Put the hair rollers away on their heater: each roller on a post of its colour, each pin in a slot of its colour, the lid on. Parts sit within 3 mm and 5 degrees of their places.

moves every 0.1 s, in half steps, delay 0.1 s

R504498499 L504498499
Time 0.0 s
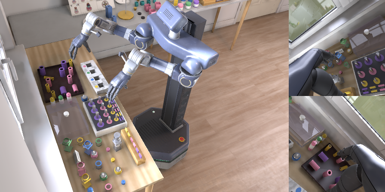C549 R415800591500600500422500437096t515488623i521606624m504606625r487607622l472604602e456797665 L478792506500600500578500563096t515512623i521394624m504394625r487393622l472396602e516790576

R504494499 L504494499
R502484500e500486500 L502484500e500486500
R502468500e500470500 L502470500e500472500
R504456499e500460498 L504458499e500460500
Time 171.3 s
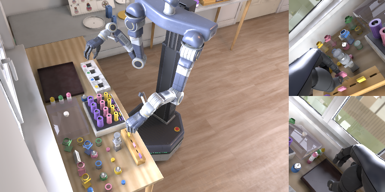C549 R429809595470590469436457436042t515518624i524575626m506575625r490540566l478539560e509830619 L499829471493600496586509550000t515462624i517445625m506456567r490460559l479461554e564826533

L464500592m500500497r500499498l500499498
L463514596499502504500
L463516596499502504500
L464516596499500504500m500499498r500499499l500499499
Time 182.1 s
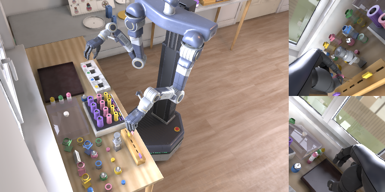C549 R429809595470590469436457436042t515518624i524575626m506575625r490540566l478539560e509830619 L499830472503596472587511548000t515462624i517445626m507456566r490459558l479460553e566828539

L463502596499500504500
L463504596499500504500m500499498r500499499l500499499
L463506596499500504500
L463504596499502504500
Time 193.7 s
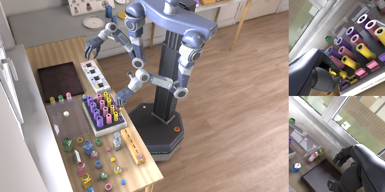C549 R428809595470590469436457436042t515518624i524575626m506575625r490540566l478539560e509830619 L481836516492597476586519547000t515462624i517445625m506455562r490457556l478458551e574831553

L504498499
hold
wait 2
L497506496501504506500
L493512493504506509500
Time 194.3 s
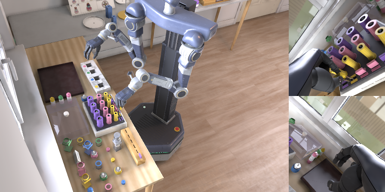C549 R428809595470590469436457436042t515518624i524575626m506575625r490540566l478539560e509830619 L482836516492597476586519547000t515462624i517445625m506455562r490457556l478458551e574831553

L497510494503504508500
L500508500501500504500
L500510502
L500512502
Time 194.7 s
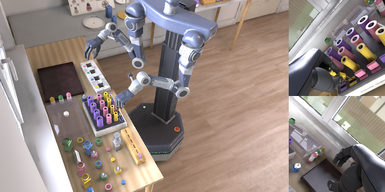C549 R428809595470590469436457436042t515518624i524575626m506575625r490540566l478539560e509830619 L480838515486597478586522545000t515462624i517445625m506455562r490457556l478458551e577831555

hold
L502502500
hold
hold
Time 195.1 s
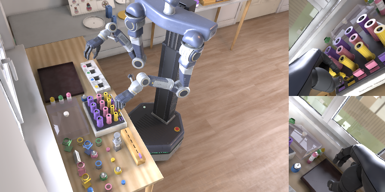C549 R428809595470590469436457436042t515518624i524575626m506575625r490540566l478539560e509830619 L480840515486597478586523545000t515462624i517445625m506455562r490457556l478458551e577831555

L502508500497500505500
L502518500496500509500
L502522502491500518500
L502522502488500524500
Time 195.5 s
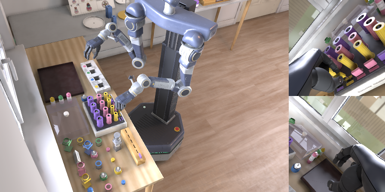C549 R428809595470590469436457436042t515518624i524575626m506575625r490540566l478539560e509830619 L480843515482595476585528545000t515462624i517445625m506455562r490457556l478458551e580831557

L504526501487500529500
L504526499485500529500t502491497
L502522500488500524500
L500516502491500520500
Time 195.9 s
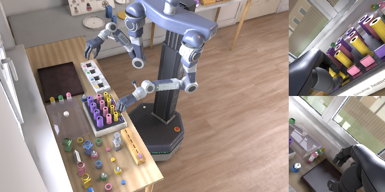C549 R429809596470590469436457436042t515518624i524575626m506575625r490540566l478539560e509830619 L480848515463587467577548541000t515461624i517444625m506455562r490457556l478458551e591830565

L500508502
hold
hold
Lt502493498i501509497
Lt501498499i500503499
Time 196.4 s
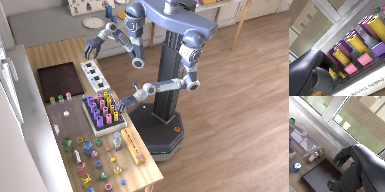C549 R429809595470590469436457436042t515518624i524575626m506575625r490540566l478539560e509830619 L480849515458584465574554540000t515462624i517443625m506455562r490457556l478458551e594829568

Lt500501500i500499500
Lt500502500i500498500
Lt500503500i500497499
Lt500503500
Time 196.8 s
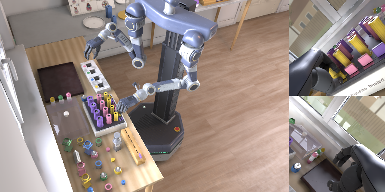C549 R428809595470590469436457436042t515518624i524575626m506575625r490540566l478539560e509830619 L479849515458583465574554540000t514463624i516441626m506455562r490457556l478458551e594829568

hold
hold
L502496502t500503501
L502472502t500504501
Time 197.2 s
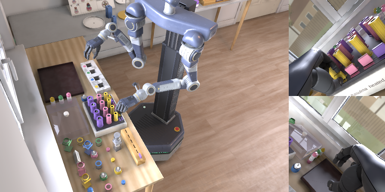C549 R428809595470590469436457436042t515518624i524575626m506575625r490540566l478539560e509830619 L479849515458583464574554540002t514464623i516439625m506455562r490457556l478458551e594829568

L502444502501500496500t500502501i500499501m500500501
L502434500507500484500t500501500m500500502r500502503l500501501
L504442497513500473500t501502500i499498500m500501507r500502506l501502505
L511454482517502470500m500501505r500501505l500501504
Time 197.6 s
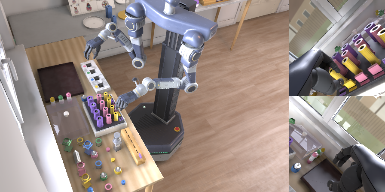C549 R429809595470590469436457436042t515518624i524575626m506575625r490540566l478539560e509830619 L480839515465588468578547542006t514467624i516438626m506455564r490459557l478459552e591830565

L519468460518502476500m500501507r500500503l500501503
L533488433516500485500t500501500m500499504r500500502l501502503
L543504413515500491500r500500502l501501503
L545512402515500495500m500500502r500500502
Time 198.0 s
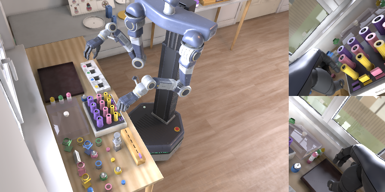C549 R428809595470590469436457436042t515518624i524575626m506575625r490540566l478539560e509830619 L485834504479595479584529546008t515469624i515437625m506456571r490459562l479462557e579831557

L545512400516500497500m500500502r500500502
L545512402514500498500r500500502l500500502
L546512404514500498500m500500502
L544512405514500498500r500500502
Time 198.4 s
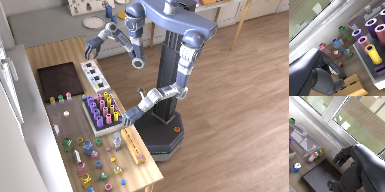C549 R428809595470590469436457436042t515518624i524575626m506575625r490540566l478539560e509830619 L495837483481598490585521548008t515470624i515437625m507456573r490459565l479461559e573831550

L543512403514500498500m500501501
L545512402514500498500
L545512402513500496500
L544512405513500496500
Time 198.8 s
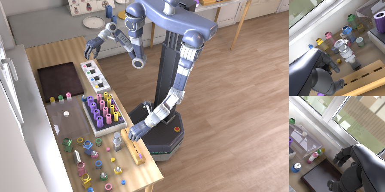C549 R428809595470590469436457436042t515518624i524575626m506575625r490540566l478539560e509830619 L505840461483599502585514550008t515470624i515437625m507457574r490459566l479461560e566827536

L542510407514500498500
L535508425510500498500
L527506446508498497500
L515502473
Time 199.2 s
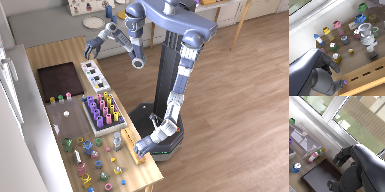C549 R429809595470590469436457436042t515518624i524575626m506575625r490540566l478539560e509830619 L513843443485598511586507551008t515470624i515437625m507457574r490459566l479461560e564819520

L505498493500500500500
hold
hold
L500500502
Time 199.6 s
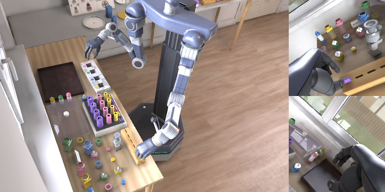C549 R429809595470590469436457436042t515518624i524575626m506575625r490540566l478539560e509830619 L514843441485598512586506551008t515470624i515437625m507457574r490459566l479461560e564817516

hold
L500508502
L500526502
L502536502500498500500
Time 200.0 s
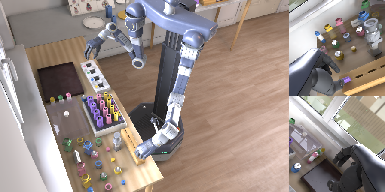C549 R429809595470590469436457436042t515518624i524575626m506575625r490540566l478539560e509830619 L514844441486598512586506551008t515470624i515437625m507457574r490459566l479461560e564817516

L502538500
L500526500
L500510502
hold
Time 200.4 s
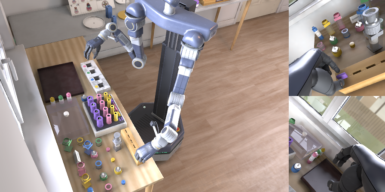C549 R429809595470590469436457436042t515518624i524575626m506575625r490540566l478539560e509830619 L514851441485598512585506552008t515470624i515437625m507457574r490459566l479461560e564818518

hold
Lt500496500i500504500
hold
L500500502i500504500
Lt500496500i501504500
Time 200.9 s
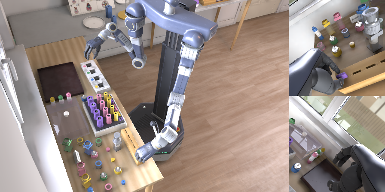C549 R429809595470590469436457436042t515518624i524575626m506575625r490540566l478539560e509830619 L514851441485598512585506552003t515466624i516440625m507457574r490459566l479461560e564818518

Li501504500
Lt500497500i501504500
Lt500501500i500504500
Li500504500
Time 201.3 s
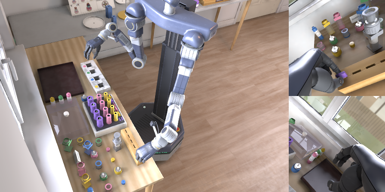C549 R429809595470590469436457436042t515518624i524575626m506575625r490540566l478539560e509830619 L514851441485598512585506552000t515464624i517444626m507457574r490459566l479461560e564818518

Lt500497499i500502499
Lt501491498i501505498m500500498r500500498l500499498
Lt501487496i501508496m500500497r500500497l501500497
Lt501488496i502510496m500500497l501500497
